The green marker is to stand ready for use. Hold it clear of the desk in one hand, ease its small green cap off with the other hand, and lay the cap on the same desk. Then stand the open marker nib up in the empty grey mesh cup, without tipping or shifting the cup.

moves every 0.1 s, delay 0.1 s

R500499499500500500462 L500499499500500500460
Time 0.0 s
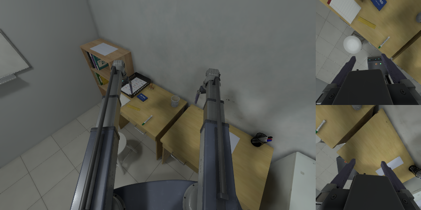C549 R581676409500600500600500509080e574614385 L438676433500600500600500509080e441614408

R492499500501502500500 L499499500500501498460
R479499502502504499500 L499499501500503496460
R463499504503507498500 L498498502500505493460
R452498506503509497500 L498498502500506491466
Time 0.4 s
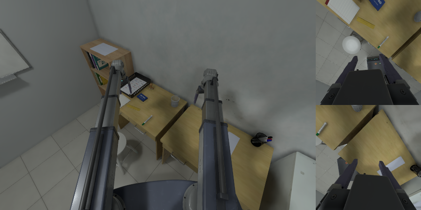C549 R574676410501600502600499505058e568614384 L438676433505600500600495506059e438614408

R445498507504511497500 L497497502499507489500
R442498508505512497500 L497495503499508488500
R441498507505512498500 L497494504500509487500
R441498507505512498500 L497492504501509486500
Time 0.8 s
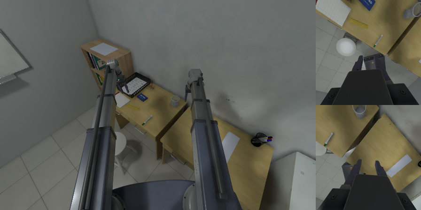C549 R552676413506600507599495489042e547614383 L437675435520598498598480496034e429614411

R441498507505512498500 L496490503501509485500
R441497507505512498500 L497488504501509484500
R441497508506512498500 L497487504502509484500
R441497508506512499500 L497485504502509485500
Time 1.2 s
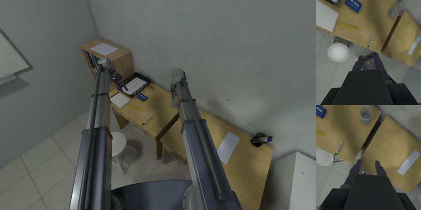C549 R530675416511599512596493473042e526614383 L436671436539592496591461484034e418614415

R441497507506512499500 L497484504503509485500
R442497507506512499500 L497483504503509485500
R441497507506512499500 L497483503503508486500
R442496508506511499500 L498483503503507487500
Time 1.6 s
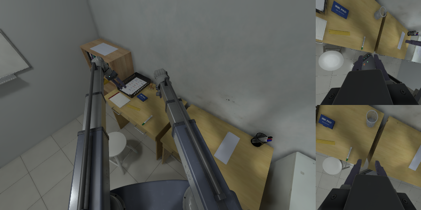C549 R507675419515597518590494457042e504614384 L435666438556583493579445472034e407614418

R442496507506511499500 L498483503503506488500
R443496507506511500500 L499484503503505489500
R447496506506511500500 L499485502503505490500
R452496506506510500500 L499486501503504491500
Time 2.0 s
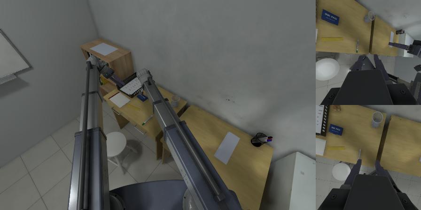C549 R485673422519595523583497444042e483614385 L434660440567574492567435464034e400614421

R460496505505508500500 L499487501503503492500
R468497504504506500500 L499489501502503493500
R480497502 L500491501
R491498500501502500500 L501495500501501498500
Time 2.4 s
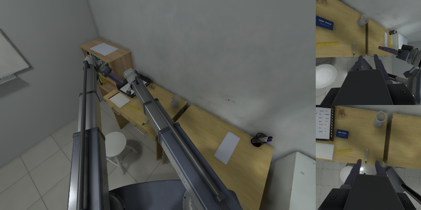C549 R472673424522594526578500437042e470614386 L434656440573568491560431460034e397614422

L501497499
hold
hold
hold
hold
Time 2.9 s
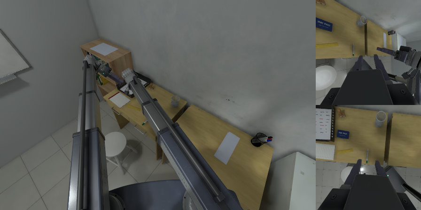C549 R471673424522594526577500436042e470614385 L434656440573567491559430459034e396614422

hold
R502499499
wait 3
L501499499
R501501499 L501501499
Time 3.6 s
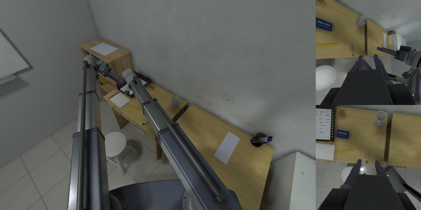C549 R471673424522594526577500436042e470614386 L434656440573568491559431459034e396614422

R501504499e500506499 L501504499e500506501
R500509499e500510499 L501509499e500510501
R500513499e500515499 L501513499e500515501
R500518499e500519499 L501517499e500519501
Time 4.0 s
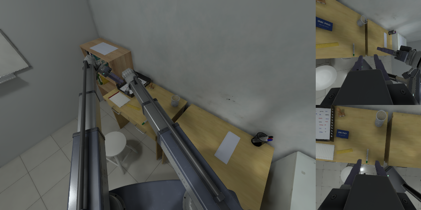C549 R471673424522594526577500436042e470614385 L434656440573568491559431459034e396614422

R501522499e501522500 L500521499e500522501
R501526499e502524501 L500525499e501524501
R501529499e503525502 L500529499e502525500
R501531499e503525503 L501530499e503525500
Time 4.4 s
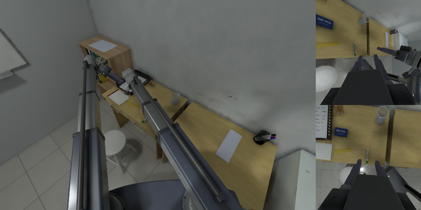C549 R471673424522594526577500436042e470614386 L433657440573568491560431459034e396614422

R501530499e502525502 L501529499e503525500
R501529499e501525500 L501527500e501525501
R500529499e500525500 L501527500e501525501
R500529499e500525500 L501526499e500525501
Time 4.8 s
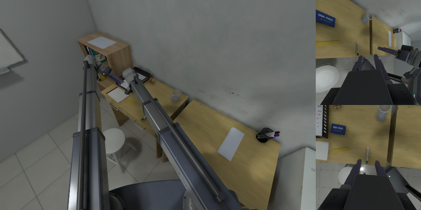C549 R472673424521594525577500436042e470614386 L433657440572569492561432459034e397614422

R500529500e500525500 L501526499e500525500
R501528499e501525500 L501526499e500525500
R501528499e501525500 L501526499e500525500
R501529499e501525500 L501526499e500525500
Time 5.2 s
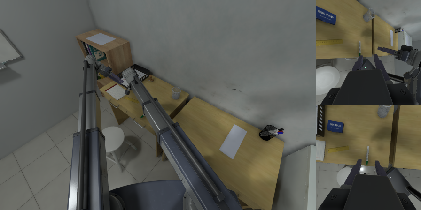C549 R472673424521594525577500436042e470614386 L434657440572569492561432459034e397614422

R500529500e501525501 L500527499e500525500
R500529499e501525500 L500527499e500525501
R501529499e501525500 L500527499e500525500
R501529499e501525500 L501527499e501525500
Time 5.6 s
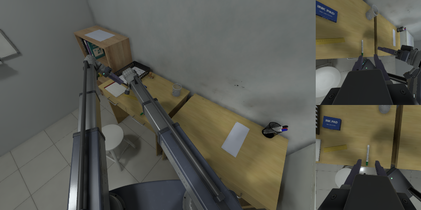C549 R471673424521594525577500436042e470614386 L433657440572569492561432459034e397614422

R501529499e501525500 L501527499e501525501
R500529499e501525500 L501527500e501525501
R500529499e500525500 L501526500e500525501
R500528500e500525500 L501526499e500525501
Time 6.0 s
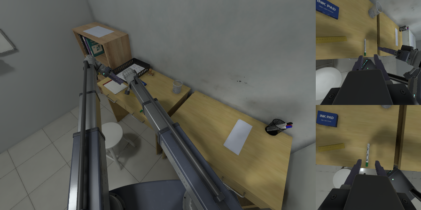C549 R471673424521594525577500436042e470614386 L434657441572569492561432459034e397614422

R501529500e501525500 L501526499e500525500
R501529499e501525500 L500527499e500525500
R501530499e501525500 L500527499e500525500
R500529499e501525500 L500526499e500525500
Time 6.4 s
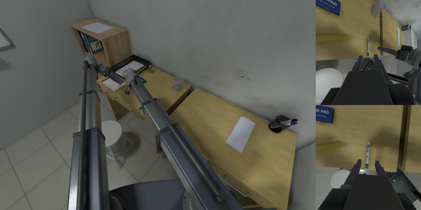C549 R471673424521594525577500436042e470614386 L433657440572569492561432459034e397614422

R500529499e501525500 L501526499e500525500
R500528499e500525499 L501526500e500525501
R501529499e501525500 L501527500e501525501
R501528500e501525500 L500526499e500525501
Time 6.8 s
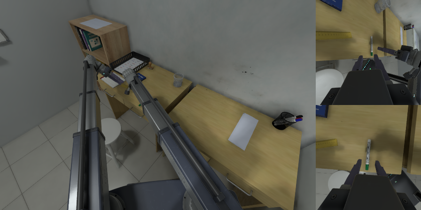C549 R471673424521594525577500436042e470614386 L434657441572569492561432459034e397614422

R501525500e500525499 L500523499e499525500
R500521499e498524497 L500519499e497524501
R500516499e499518497 L501514499e498518501
R501510499e500512499 L501509499e499512500
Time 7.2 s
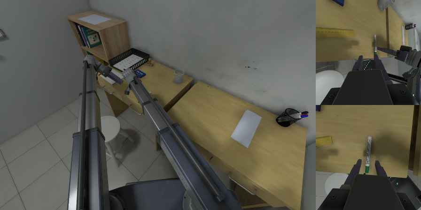C549 R471673424522594526577500436042e470614385 L434656440573568491559431459034e396614422

R501504500e501506500 L501504499e500506500
hold
hold
hold
R501501499 L500501499
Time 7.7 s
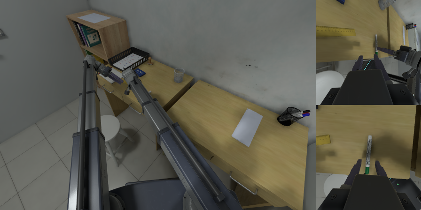C549 R471673424522594526577500436042e470614386 L434656440573568491559431459034e396614422

R501508499e501509499 L500507499e500509501
R500515499e500517499 L500515500e500517501
R500520499e500521499 L501520500e500521501
R500518499e500519499 L501518500e500519501
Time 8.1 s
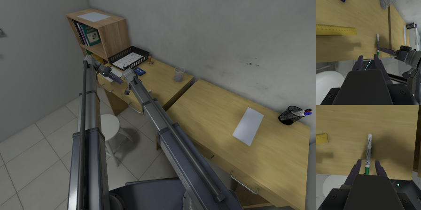C549 R471673424522594526577500436042e470614386 L433656441573568491559431459034e396614422

R501510500e501512500 L501510499e500512500
hold
hold
R500498499
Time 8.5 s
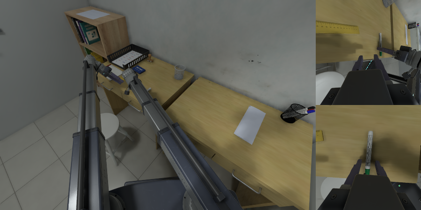C549 R471673424522594526577500436042e470614386 L434656440573568491559431459034e396614422

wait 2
R501499499500500500460
R501499499500500500460
R501499499500500500460
hold
R500499500500500500464
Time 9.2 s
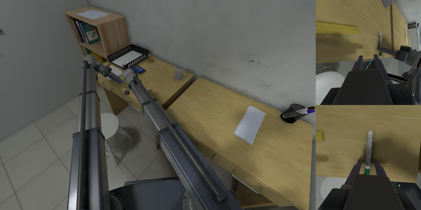C549 R471673424522594526577499436031e470614386 L434656440573568491559431459034e396614422

hold
hold
hold
R501498500502500501500 L502498499
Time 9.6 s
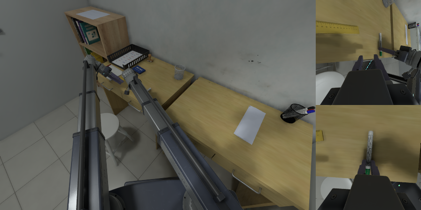C549 R471673424522594526577499436014e470614386 L434656440573568491559431459034e396614422

R501496501506499501500 L508498497
R502493502511499502500 L515498495
R502490504514499504500 L521498493
R503488507516499507500 L525498493
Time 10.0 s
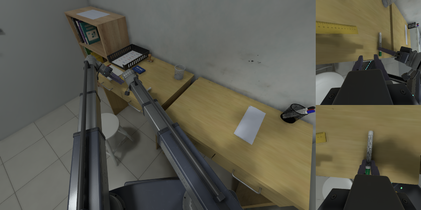C549 R472671425520592535578507437014e472614380 L437656439573567491559430459034e400614420

R505486511516498509500 L529498492
R506485513515497511500 L531498491
R506485515514497513500 L533498490
R506485516512497514500 L533498490
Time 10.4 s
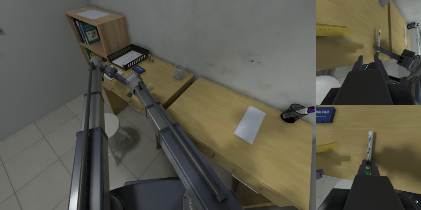C549 R473667429508585553577528443014e481613374 L448656436573568491559431459034e411613417

R506486517511496515500 L531499491
R507486518509496516500 L529499491
R507486519507496517500 L526499492
R507486519505496516500 L524498493
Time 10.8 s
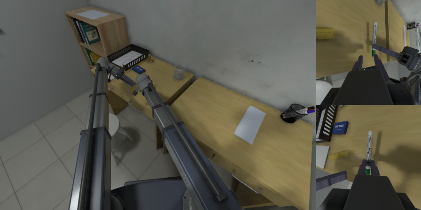C549 R476662436489576563571551451014e494614374 L460656433573568491559431459034e421614413

R507487519504495515500 L521498494
R507488516502496513500 L518498495
R506490514501496512500 L516498495500501500500
R504491510501497509500 L511498496
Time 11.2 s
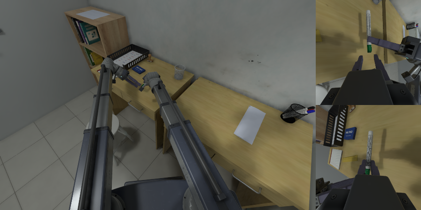C549 R478657443471570565562566458014e505614379 L467656431573568491559431459034e427614411

L506498498500500500500
hold
hold
L500499499
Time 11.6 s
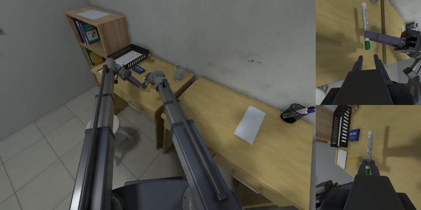C549 R479656445465567565559570460014e507614380 L470656430573567491559430459034e428614411

hold
R500499500
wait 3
L506499506
L511499513
